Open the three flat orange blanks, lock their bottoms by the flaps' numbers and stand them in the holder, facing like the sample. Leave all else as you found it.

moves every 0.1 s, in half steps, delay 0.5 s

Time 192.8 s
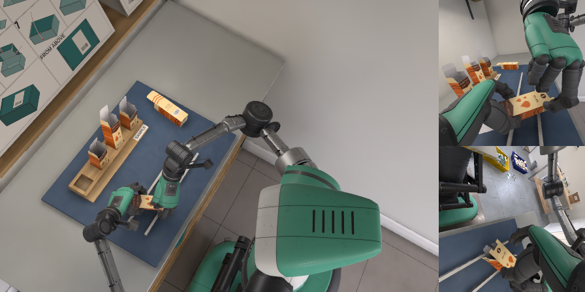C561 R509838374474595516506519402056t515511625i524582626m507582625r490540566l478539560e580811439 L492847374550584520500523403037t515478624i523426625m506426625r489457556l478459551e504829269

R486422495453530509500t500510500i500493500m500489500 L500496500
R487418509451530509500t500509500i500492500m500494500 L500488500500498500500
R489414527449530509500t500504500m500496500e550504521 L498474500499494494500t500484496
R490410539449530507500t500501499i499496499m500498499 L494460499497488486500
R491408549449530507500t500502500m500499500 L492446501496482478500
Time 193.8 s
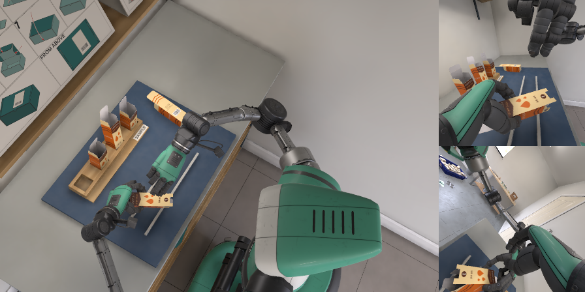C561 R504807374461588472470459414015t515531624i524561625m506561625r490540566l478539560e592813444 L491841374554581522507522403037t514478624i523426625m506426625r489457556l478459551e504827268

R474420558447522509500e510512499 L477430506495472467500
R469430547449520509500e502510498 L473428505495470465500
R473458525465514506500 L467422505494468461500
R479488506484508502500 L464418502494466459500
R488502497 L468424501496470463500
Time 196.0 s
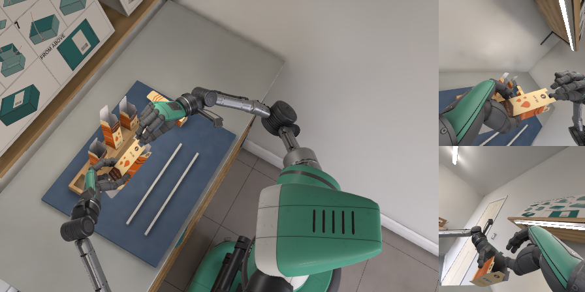C561 R492778394439548438453414480014t515532624i523561625m507561626r490540566l478539560e602818445 L478794378574536556564484425037t515478624i523427625m506427625r489457556l478459551e499810267

R508510503
R506494505
R503476508
R494458517e487476505
R486454521504500502500
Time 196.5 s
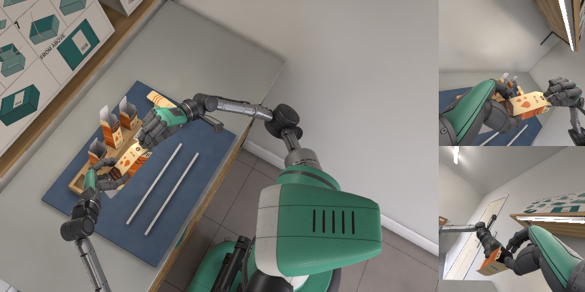C561 R495784395438548438453414480014t515532624i523561625m507561626r490540566l478539560e607822445 L478794378574536556564484425037t515479624i523427625m506427625r489457556l478459551e499810267

R482464514525492515500
R483482506548484527500
R484490500559478532500
R484492498561478532500
R486490497561478534500e443468486
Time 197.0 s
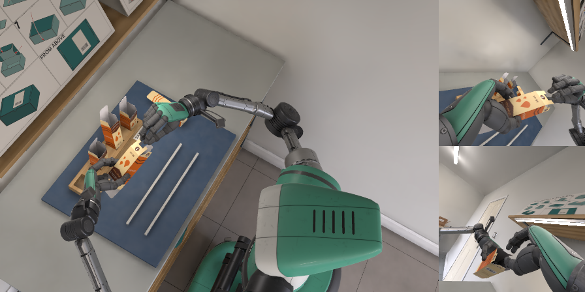C561 R494777399438549438454414479014t515532624i523561625m507561626r490540566l478539560e604818446 L478794378574536556564484425037t515479624i523427625m506427625r489457556l478459551e499810267

R488492497557480532500
R492496499536486520500
hold
R500500502502500500500
hold
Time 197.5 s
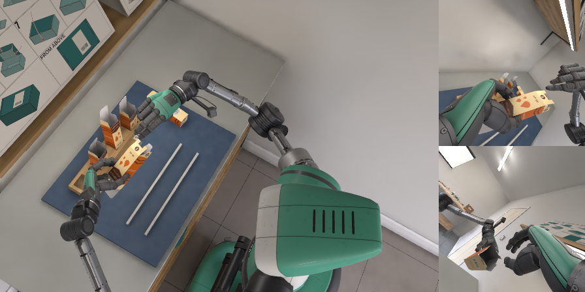C561 R490775399434558453484428433014t515532624i523561625m507561626r490540566l478539560e588815442 L477794378574536556564484425037t515479624i523427625m506427625r489457556l478459551e499810267

hold
hold
hold
hold
R491512487502502500500
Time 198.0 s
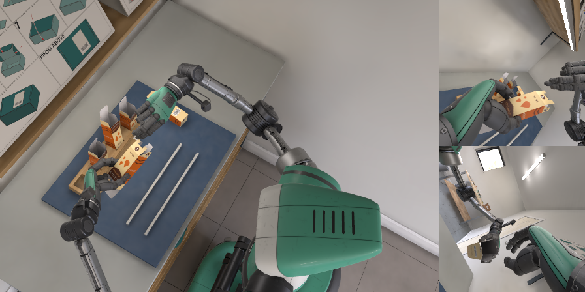C561 R488774400431559458495439421014t515532624i523561625m507561626r490540566l478539560e584812441 L477794378574536556564484425037t515479624i523427625m506427625r489457556l478459551e499810267

R482524476504504500500
R490528479502502500500
R505522494498500502500
R512520503
R508520501502500500500
R504518496506502497500
R501514492507504495500
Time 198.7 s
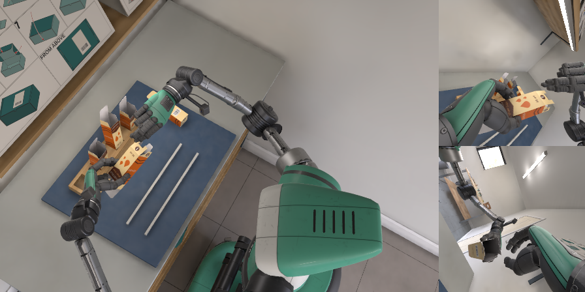C561 R487777397431560460493440421014t515532624i523561625m507561626r490540566l478539560e584813440 L478794378574536556564484425037t515479624i523427625m506427625r489457556l478459551e499810267

R501506494504504496500i501500500
hold
hold
hold
hold
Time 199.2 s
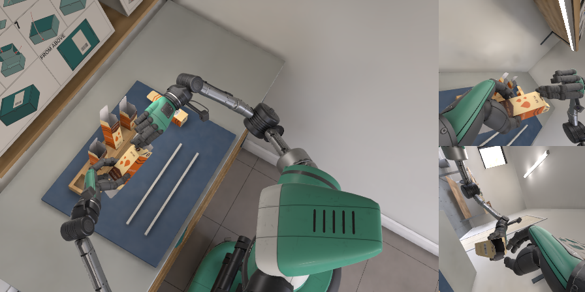C561 R488783396431561462492441420014t515532624i523561625m507561626r490540566l478539560e587816441 L477794378574536556564484425037t515479624i523427625m506427625r489457556l478459551e499810267

hold
hold
R500500498
hold
R500500498
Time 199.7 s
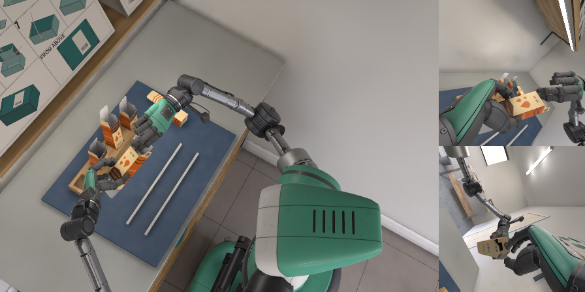C561 R488783396431562464490442419014t515532624i524561625m507561626r490540566l478539560e587816441 L477794378574536556564484425037t515479624i523427625m506427625r489457556l478459551e499810267

hold
hold
hold
hold
hold
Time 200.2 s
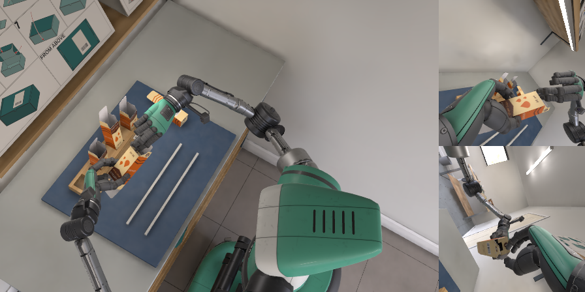C561 R488784396431562464490442419014t515532624i524561625m507561626r490540566l478539560e587816441 L477794378574536556564484425037t515479624i523427625m506427625r489457556l478459551e499810267

R507498493
R511496487
R514496485494496503500
R511498489487492507500e508520499
R509502493475488509500e507536493
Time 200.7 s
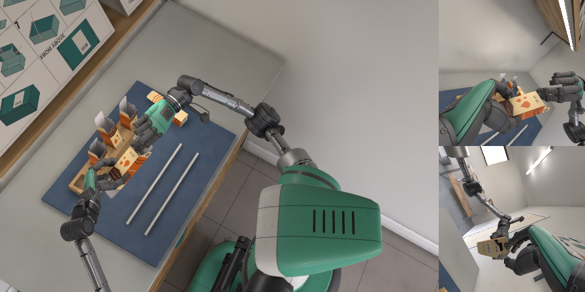C561 R488784396431562464490442419014t515532624i524561625m507561626r490540566l478539560e587816441 L477794378574536556564484425037t515479624i523427625m506427625r489457556l478459551e499810267

R506500499465490508500
R508492505470496503500
R509486507477506494500
R507482507471516469500
R502484502457524447500
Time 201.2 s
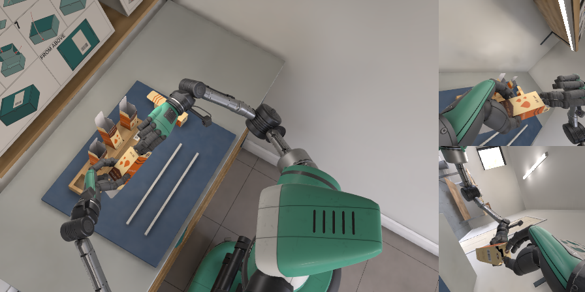C561 R490783393430558458495437422014t515532624i524561625m507561626r490540566l478539560e588818441 L478794377574536556564484425037t515479624i523427625m506427625r489457556l478459551e499810267

R498484502450528437500e545450531
R498484500452528439500
R505482488468518459500
R512482477
R512488481
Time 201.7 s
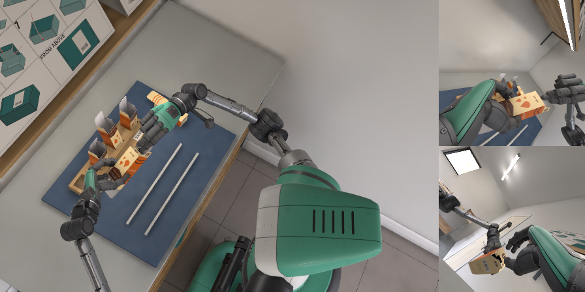C561 R492780393434551445483419444014t515532624i524561625m507561626r490540566l478539560e592824441 L477794378574536556564484425037t515479624i523427625m506427625r489457556l478459551e499810267

hold
hold
hold
hold
hold
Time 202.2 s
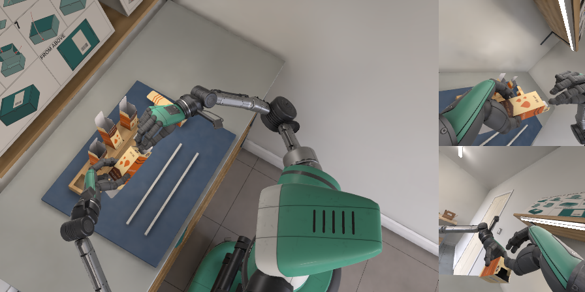C561 R493776390444557440447420473014t515532624i524561625m507561626r490540566l478539560e601812447 L477794377574536556564484425037t515479624i523427625m506427625r489457556l478459551e499810267

R515502487
R526506479
R522514478
R507520487
R492518501
R484510514
R482506518
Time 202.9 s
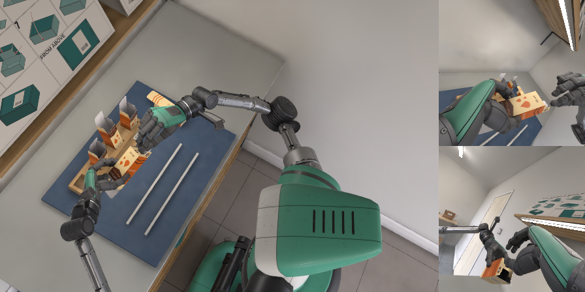C561 R495776389444557440447420473014t515532624i524561625m507561626r490540566l478539560e603812447 L477794378574536556564484425037t515479624i523427625m506427625r489457556l478459551e499810267

R483506512
R483508506
R488506503
R495492514
R501478526500502502500e506486505
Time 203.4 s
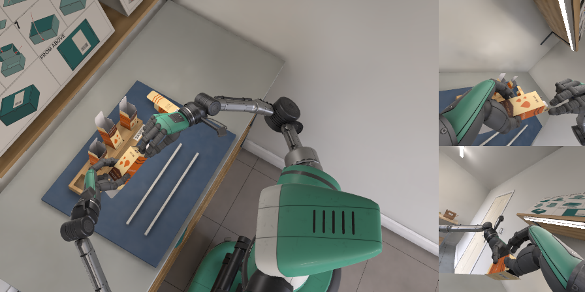C561 R495780388444557440447420473014t515532624i524561625m507561626r490540566l478539560e604814447 L477794378574536556564484425037t515479624i523427625m506427625r489457556l478459551e499810267

R508464537491504511500e514502503
R510462539484506520500 Le500494496
R508476525486504517500
hold
hold
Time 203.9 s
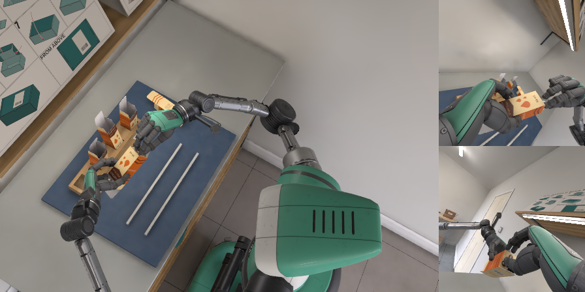C561 R492780391444557440447420472014t515532624i524561625m507561626r490540566l478539560e601814446 L477794378574536556564484425037t515479624i523427625m506427625r489457556l478459551e499810267

hold
R500500500
hold
hold
hold
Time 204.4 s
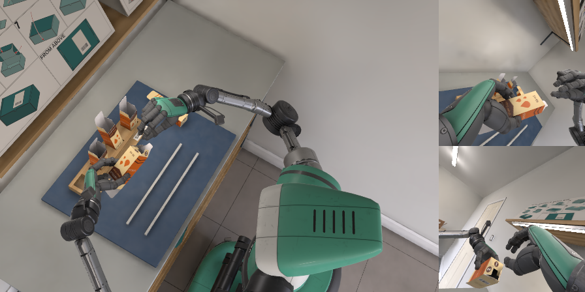C561 R493774398437546438455413481014t515532624i524561625m507561626r490540566l478539560e603818446 L478794378574536556564484425037t515479624i523427625m506427625r489457556l478459551e499809267

R520532502521494474500
R534562505539488450500
R518554500544490446500
R489532485539492454500
R471516473532492465500
R471510473525494472500
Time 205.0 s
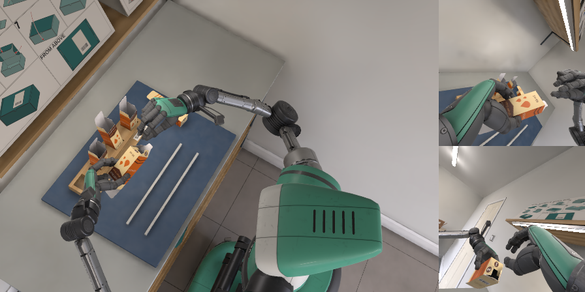C561 R493774398437546438455413481014t515532624i524561625m507561626r490540566l478539560e603818446 L477794378574536556564484425037t515479624i523427625m506427625r489457556l478459551e499809267

R480504482516496482500
R491498491509498489500
R496496496
R496494496
R494492495
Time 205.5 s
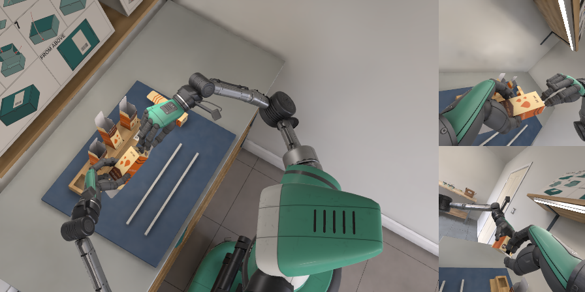C561 R496786396468583455430447452014t515532624i524561625m506561625r490540566l478539560e595805446 L478794378574536556564484425037t515479624i523427625m506427625r489457556l478459551e499809267

R492490495
R492488497497500506500
R496488498491502511500
R500488500479506524500
R502486502468508535500m500502500e549546517
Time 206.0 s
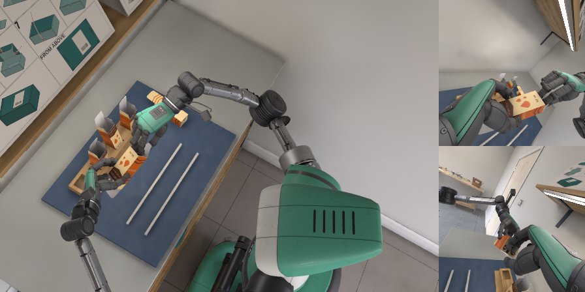C561 R493787393478589461426459447014t515532624i524561625m506561625r490540566l478539560e587800443 L478794378574536556564484425037t515479624i523427625m506427625r489457556l478459551e499809267

R502488502466508541500m500501500
R500490500466508541500
R496494496470508533500m500499500
R495500493477506524500
R493504493488502515500
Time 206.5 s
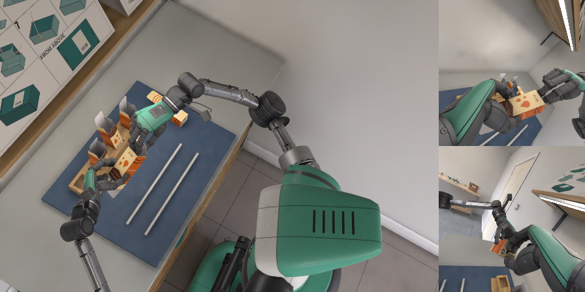C561 R491784392469584456429449452014t515532624i524561625m506561625r490540566l478539560e589803444 L477794377574536556564484425037t515479624i523427625m506427625r489457556l478459551e499809267

R493506493t500501500
hold
R500500498
R509492507498502502500
R518480518495502506500t499500500
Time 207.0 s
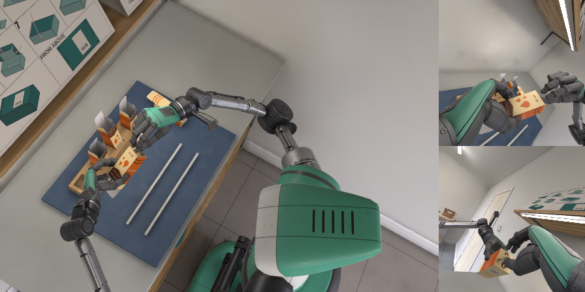C561 R489781392443556440447419474015t515531624i524561625m506561625r490540566l478539560e598816445 L477794377574536556564484425037t514478624i523427625m506427625r489457556l478459551e499810267

R523464534491502509500
R522458542489502511500
R515470530493502509500
R505488511
hold
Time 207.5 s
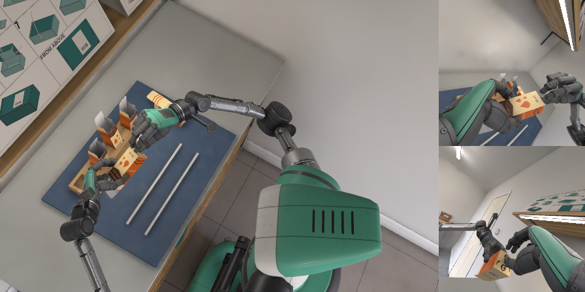C561 R489780392441553439450417477014t515532624i524561625m506561625r490540566l478539560e600818445 L477794378574536556564484425037t515479624i523427625m506427625r489457556l478459551e499810267

hold
hold
hold
R506496503 L497512508499502508500
R507494507e510492503 L495526514500506518500
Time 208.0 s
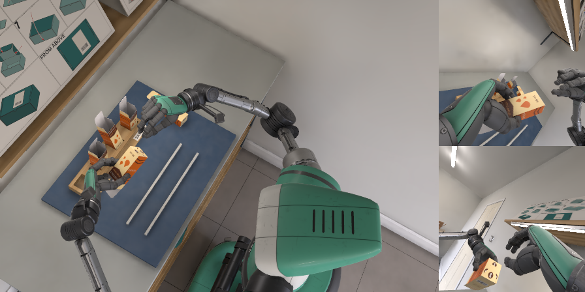C561 R493773399436545437456412482013t515532624i524561625m506561625r490540566l478539560e602820445 L478794378574536556564484425037t515479624i523427625m506427625r489457556l478459551e499810267

R509494509 L492538517499512534500
R509494509 L490542517497518550500
R507496507 L488544515496520558500
R507494507 L487542513496520560500
R506494505 L485540513496520560500
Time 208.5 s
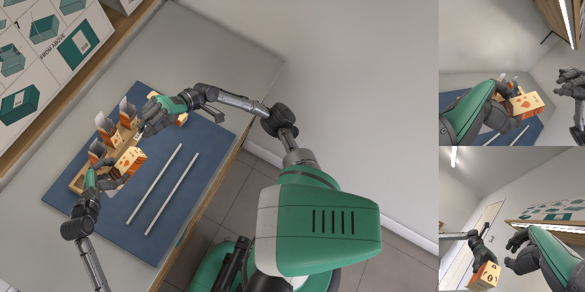C561 R493773399436545437456412482013t515532624i524561625m506561625r490540566l478539560e602820445 L477796378574539555564487424037t515479624i523427625m506427625r489457556l478459551e499810267

R506494505 L483538512498520560500
R506494505 L481538512498520560500e499494508
R506496505 L479538512496520560500
R506496505 L479534510496520560500
L479534510498520560500
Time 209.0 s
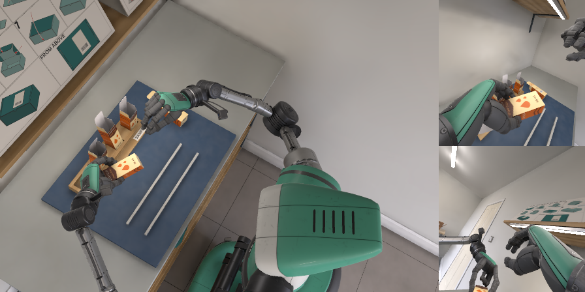C561 R495771401437545437456412482013t515532624i524561625m506561625r490540566l478539560e604819446 L473808382556571543551511415037t515479624i523427625m506427625r489457556l478459551e499810273

R504498502 L477534510498520560500
L475532511496520560500
R502498500 L475528511496520560500
R502498500 L475526511496520560500
L475524509498520560500e499502494
